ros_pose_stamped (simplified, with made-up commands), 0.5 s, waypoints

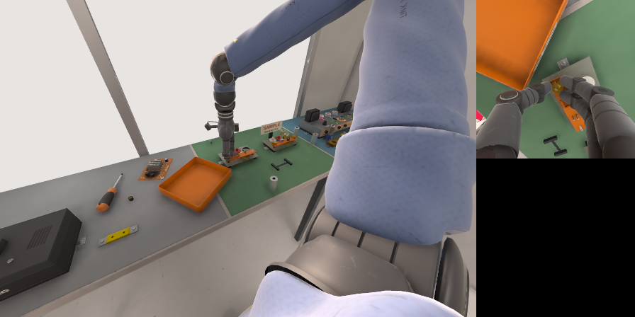R 596 -405 64, 0 -1 -100, 73 -68 0, 13, tips 0 -18 177, 15 17 178, -15 18 178. Base. Head -40 37. Camera 120 -62 487, 61 -52 -60, -65 -76 0
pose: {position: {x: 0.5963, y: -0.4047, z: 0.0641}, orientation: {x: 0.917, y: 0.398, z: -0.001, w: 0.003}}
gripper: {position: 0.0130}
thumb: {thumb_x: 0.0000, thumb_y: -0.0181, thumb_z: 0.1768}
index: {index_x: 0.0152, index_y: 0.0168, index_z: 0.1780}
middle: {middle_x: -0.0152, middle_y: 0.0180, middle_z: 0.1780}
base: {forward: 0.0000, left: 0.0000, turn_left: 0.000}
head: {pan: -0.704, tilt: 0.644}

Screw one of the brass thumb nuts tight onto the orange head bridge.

pose: {position: {x: 0.5973, y: -0.4046, z: 0.0642}, orientation: {x: 0.964, y: 0.264, z: 0.001, w: 0.004}}
gripper: {position: 0.0000}
thumb: {thumb_x: 0.0000, thumb_y: -0.0106, thumb_z: 0.1735}
index: {index_x: 0.0152, index_y: 0.0108, index_z: 0.1760}
middle: {middle_x: -0.0152, middle_y: 0.0130, middle_z: 0.1766}
head: {pan: -0.703, tilt: 0.644}
